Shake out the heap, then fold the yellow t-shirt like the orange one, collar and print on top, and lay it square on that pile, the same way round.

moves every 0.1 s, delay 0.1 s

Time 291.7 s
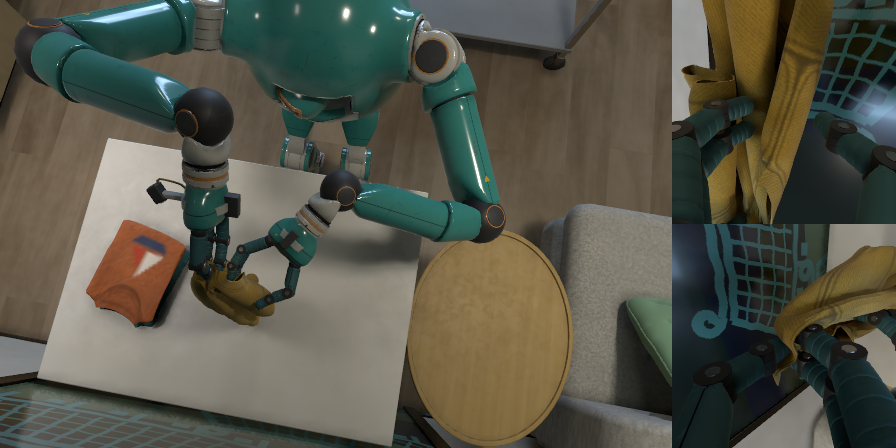C577 R448674273488567426511575566000t500497643i512505648m488501648e391653350 L457705269431521430571500430050t500534645i512467647m488467647e565724304

hold
hold
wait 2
L499500500t500498500i500503500m500503500
Lt500495500i500505500m500505500
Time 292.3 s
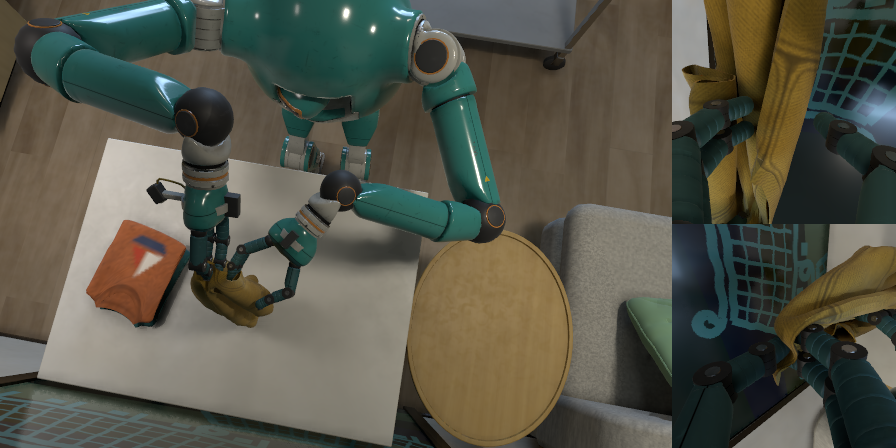C577 R448674273488567426511575566000t500497643i512505648m488501648e391653350 L457705269431521430571500430049t500534645i512467647m488467647e565724304

L498500500i500505500m500505500
L498500501t500495500i500505500m500505500
Lt500495500i500505500m500505500
L499500500t500495500i500505500m500505500
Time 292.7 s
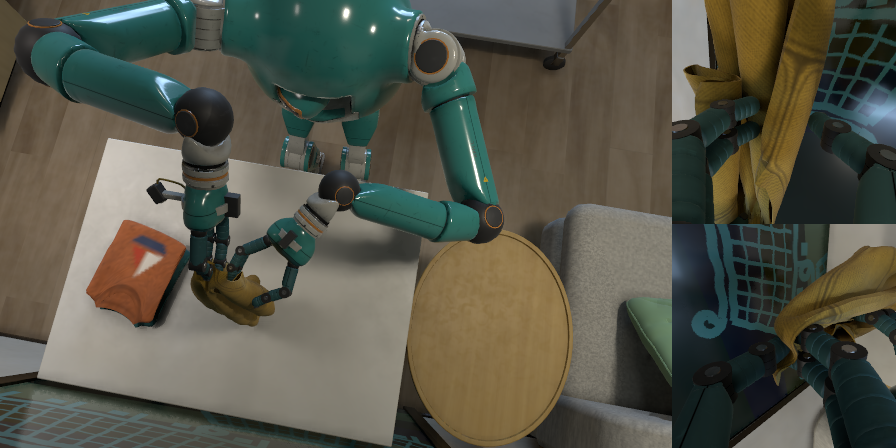C577 R448674273488567426511575566000t500497643i512505648m488501648e391653350 L456705269431521430571500430038t500528645i512473647m488473647e565724304

L499500500t500496500i500505500m500505500
Lt500496500i500505500m500505500
Lt500496500i500505500m500505500
Lt500496500i500505500m500505500
